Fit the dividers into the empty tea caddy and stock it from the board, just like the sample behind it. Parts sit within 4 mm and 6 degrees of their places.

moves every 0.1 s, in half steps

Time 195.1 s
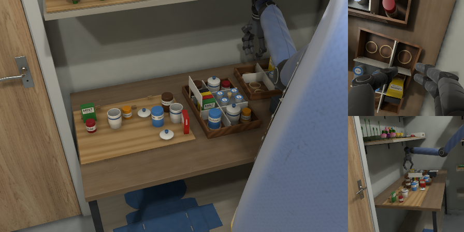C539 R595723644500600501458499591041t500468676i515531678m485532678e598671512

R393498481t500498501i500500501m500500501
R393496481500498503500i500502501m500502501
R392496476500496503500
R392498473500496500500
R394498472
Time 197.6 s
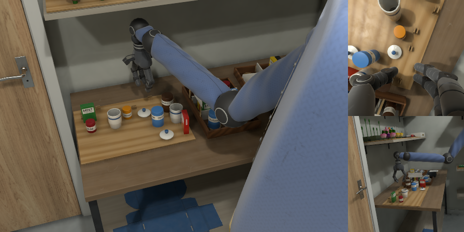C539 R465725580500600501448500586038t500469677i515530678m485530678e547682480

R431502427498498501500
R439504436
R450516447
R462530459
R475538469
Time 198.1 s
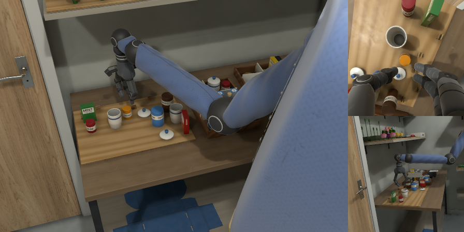C539 R450729565500600500448500585038t500469677i515530678m485530678e542683474

R487538480
R494524492
R499510496
hold
hold
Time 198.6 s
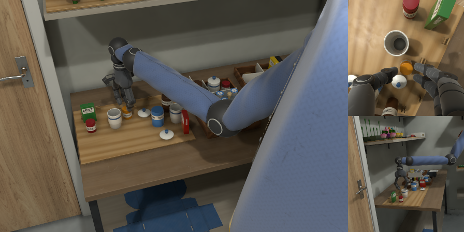C539 R448735563500600500447500585038t500469677i515530678m485530678e542683472

R502500499
R502508499
R502518499500498500500
R500524497
R502524496
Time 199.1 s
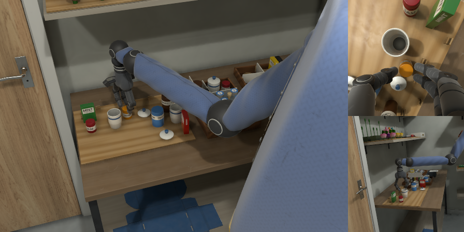C539 R448739563500600500447500585038t500469677i515530678m485530678e542683472

R502518496
R502508499
hold
hold
Rt500505500i500496500m500496500
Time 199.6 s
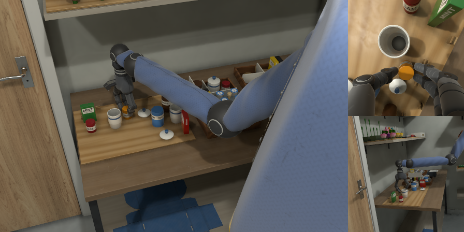C539 R448742563500600500447500585038t500469677i515530678m485530678e542684472

Rm500495500
Rt500501500i500496500m500495500
Rt500501500i500499500m500499500
Rt500511497i500493498m500493498
Rt500522492i500486496m500486495
Rt500527488i500481493m500480492
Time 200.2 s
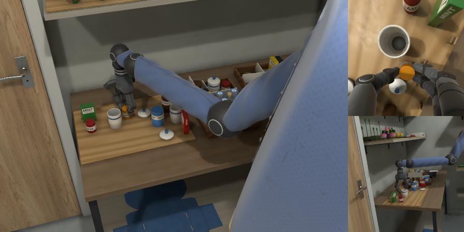C539 R448742563500600500447500585030t500474677i515527678m485526678e542684472

Rt500525489i500481493m500480493
Rt500525490i500479493m500479493
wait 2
R500478497
R500456497501500502500
R500432497502500503500
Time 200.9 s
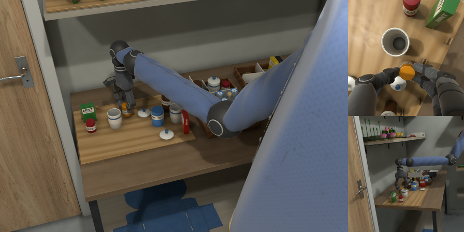C539 R448737563499600500447499585029t500475676i515526678m485525678e542684472

R502420499507500505500
R506418501509500508500
R512428503513500513500
R527438514518500516500
R542446528522498518500
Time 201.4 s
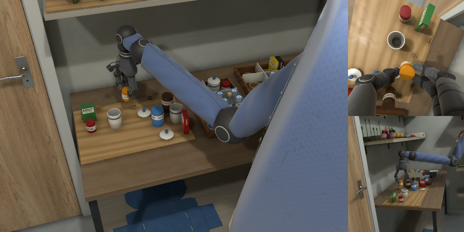C539 R452718566488598513448483583029t500475676i515526678m485525678e547688469

R562454543525494519500
R575462553525492516500
R586470560523490510500
R587476561517488502500
R587484561512488496500
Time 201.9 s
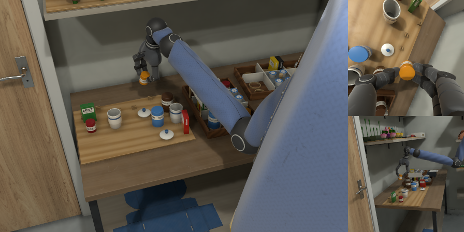C539 R472711581477593528443464574029t500475676i515526678m485525678e560695465

R589488560511488494500
R593494559508488491500
R595496555507490489500
R597498551504490489500
R600498548504488489500
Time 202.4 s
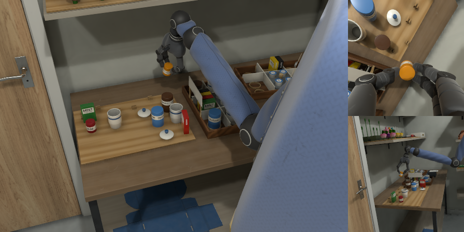C539 R497710597481593531433465565029t500475676i515526678m485525678e568696469

R600498543504488489500
R601498537503488488500
R603498533503488488500
R605498529501488489500
R607498522501488489500
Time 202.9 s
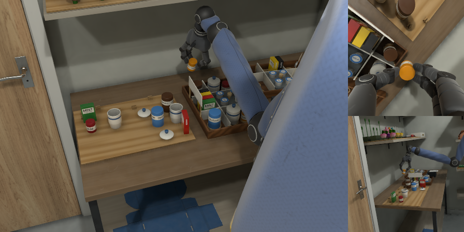C539 R524711607487594531422470556028t500475676i515526678m485525678e575696472

R609498518501488489500
R611498511500488487500
R610498507498488488500e520500509
R609496503500488490500e518500506
R608498498500488490500e521502504
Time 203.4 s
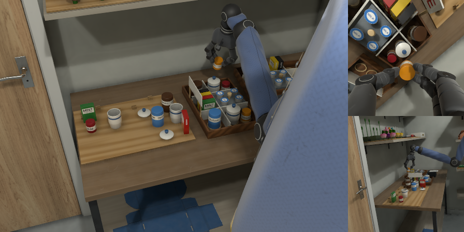C539 R553712610492595530414478546028t500475676i515526678m485525678e580697472

R610498494498488488500
R611498491498488488500
R611498488497488490500
R608502485494488489500
R606510485491490489500
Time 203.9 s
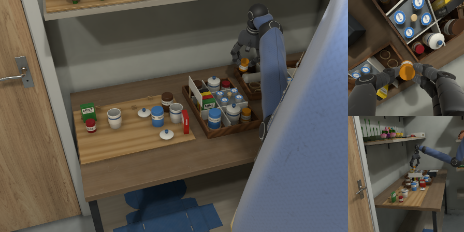C539 R582713607496596527408487536028t500475676i515526678m485525678e584698471

R600520484487492490500
R584534487482496494500
R565548492476498496500
R542560495476500496500
R525562496479500496500
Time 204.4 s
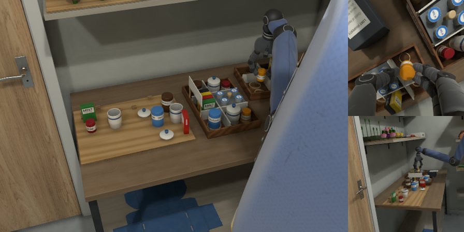C539 R599726605500600509406497535029t500475676i515526678m485525678e589696476

R509562495483500498500
R503556498487500500500
R500544497493500501500
R500528497496500501500
R500512497
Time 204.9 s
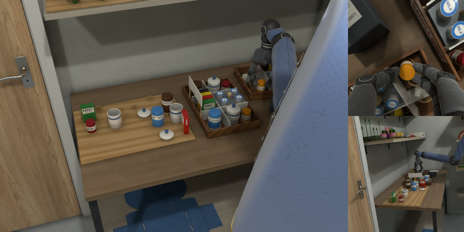C539 R600739605500600500406500535029t500475676i515526678m485525678e593695479

R499500498
hold
hold
hold
R499498498
R499500498500502500500
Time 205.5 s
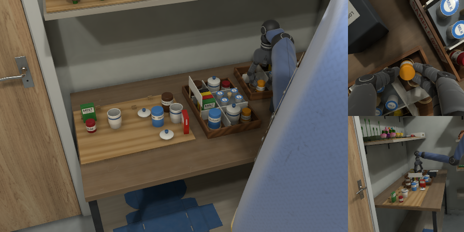C539 R600739605500600500406500535029t500475676i515526678m485525678e593695479

R499502498
R500504500
R500506497
R500506497
R500506497
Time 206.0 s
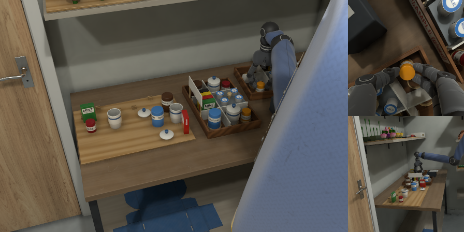C539 R600742605500600500407500536029t500475676i515526678m485525678e594696479

R500506497
hold
R500498497
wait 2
Rt500513496i500489497m500489497
Rt500499500i500499500m500499500
Rt500499500i500501500m500501500
Rt500498500i500503500m500503500
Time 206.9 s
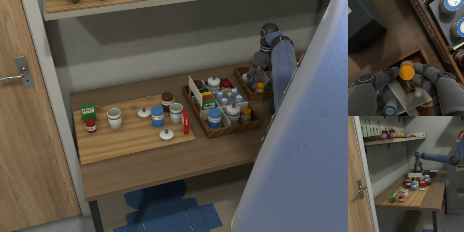C539 R600743605500600500407500536033t500472677i515528678m485527678e595696479

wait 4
Ri500499500
hold
hold
R500478497503500500500
R500456497507500499500
R499428496513500500500t500499500
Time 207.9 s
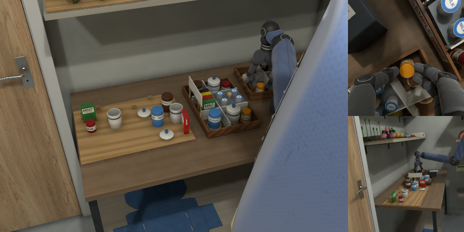C539 R600739606500600502407499536035t500471677i515528678m485529678e594696478

R499414493520500499500t500498500i500501500m500501500
R499408493527500502500
R498414491530500502500
R486428486527500502500
R470440478524502501500t500499500i500501500m500501500
